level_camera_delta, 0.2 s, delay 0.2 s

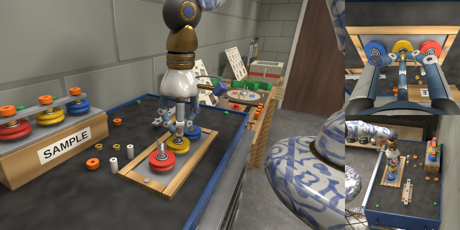R 18 227 423, 0 100 0, -86 0 -50, 14, tips 0 -14 147, 15 8 146, -12 8 147. Base. Camera 295, 0 41 91, 100 -1 0

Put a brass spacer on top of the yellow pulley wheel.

R499514500500500500486t500504499i496499498m503497498 B500500500
